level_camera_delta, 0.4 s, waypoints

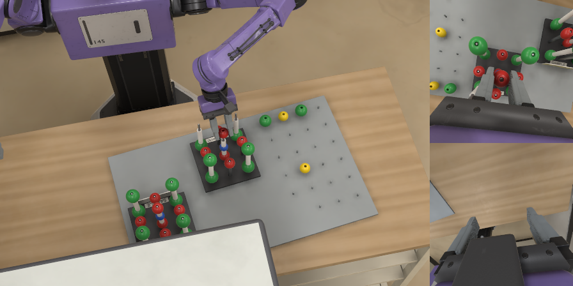R -663 1453 744, 0 100 0, -99 0 -12, 94. L -41 1558 855, 12 91 -40, -96 0 -29, 29. Base. Camera 2542, -4 88 47, 100 4 0

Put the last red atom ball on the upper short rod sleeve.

R500500500 L500524501500500500492 B500500500
